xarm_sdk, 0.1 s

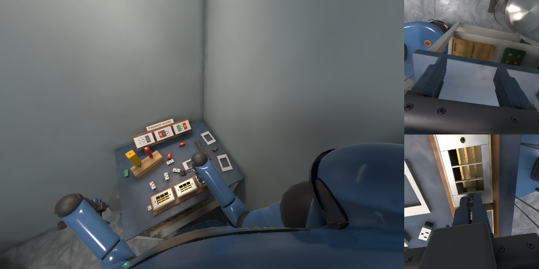R 391 -94 81, 0 0 -100, -98 -21 0, 8. L 341 400 94, 0 0 -100, 99 17 0, 72. Base. Camera 103 -22 851, 60 -18 -78, -28 -96 0
right.set_servo_cartesian([391.1, -93.6, 81.0, 179.9, 0.1, -77.6])
right.set_gripper_position(71)
left.set_servo_cartesian([340.8, 400.0, 94.1, 179.9, 0.1, 99.8])
left.set_gripper_position(654)
base.move(0.0, 0.0, 0.0)

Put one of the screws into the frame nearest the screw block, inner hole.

right.set_servo_cartesian([391.2, -93.5, 76.8, 180.0, 0.1, -77.6])
right.set_gripper_position(47)
left.set_servo_cartesian([340.7, 400.0, 94.0, 179.8, 0.2, 99.8])
base.move(0.1, -0.1, 0.0)
